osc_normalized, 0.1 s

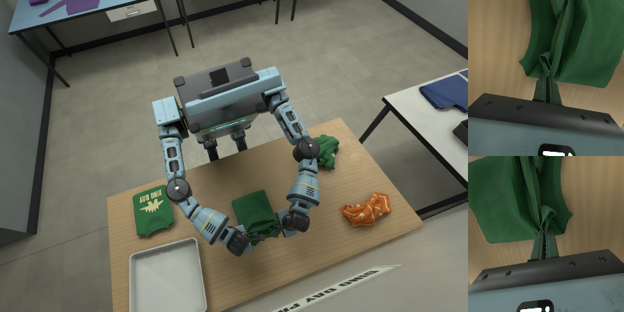R 608 -81 57, -22 22 -95, 98 4 -21, 3. L 607 81 52, -22 -20 -95, -97 1 22, 3. Base. Camera 772 -115 1131, -48 10 -87, 32 95 -7

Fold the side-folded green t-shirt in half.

[0.005, 0.001, -0.018, 0.000, 0.000, 0.000, 1.00, 0.006, 0.001, -0.020, 0.000, 0.000, 0.000, 1.00, 0.000, 0.000, 0.000]
